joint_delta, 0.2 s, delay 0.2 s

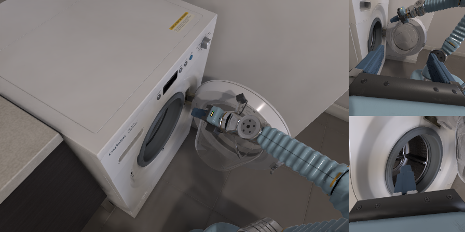R joints 37 -26 5 131 31 14 7, 415 -435 655, 81 -21 -55, -59 -36 -72, 0. L joints 2 -9 -4 136 65 82 56, 313 73 694, -3 -100 -7, -100 3 4, 94. Torso joints 109. Camera 299 -19 1281, 23 -49 -84, -86 -51 6

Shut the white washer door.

R539463405344433781501501 L500500500501500500500500
